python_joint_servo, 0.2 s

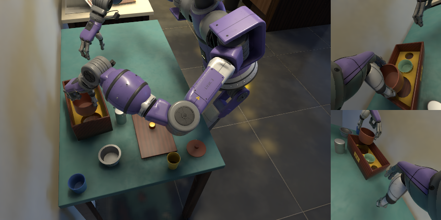R joints 119 71 -98 120 -106 51 -156, 488 -217 155, 0 0 -100, 86 50 0, 75, tips 15 2 125, 24 92 126, 6 91 125, -10 41 66. L joints 93 35 -59 95 66 -71 9, 581 72 161, 0 0 -100, -74 67 0, 78, tips 15 -2 125, 24 -94 126, 6 -94 125, -10 -42 56. Torso joints 427. Base. Camera 537 707 820, -26 -57 -77, -93 37 4
right.servo_j([2.083, 1.242, -1.704, 2.089, -1.841, 0.884, -2.724])
right.gripper.move(0.075)
right.move_thumb(0.015, 0.002, 0.125)
right.move_index(0.024, 0.092, 0.126)
right.move_middle(0.006, 0.091, 0.125)
right.move_ring(-0.010, 0.041, 0.066)
left.servo_j([1.620, 0.616, -1.028, 1.653, 1.146, -1.239, 0.158])
left.gripper.move(0.078)
left.move_thumb(0.015, -0.002, 0.125)
left.move_index(0.024, -0.094, 0.126)
left.move_middle(0.006, -0.094, 0.125)
left.move_ring(-0.010, -0.042, 0.056)
torso.move(0.427)
base.move(0.000, 0.000, 0.000)

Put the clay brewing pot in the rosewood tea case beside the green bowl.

right.move_index(0.024, 0.092, 0.125)
left.servo_j([1.575, 0.619, -1.035, 1.648, 1.119, -1.192, 0.148])
left.gripper.move(0.063)
left.move_thumb(0.016, -0.018, 0.125)
left.move_index(0.023, -0.086, 0.127)
left.move_middle(0.006, -0.085, 0.125)
left.move_ring(-0.010, -0.042, 0.057)
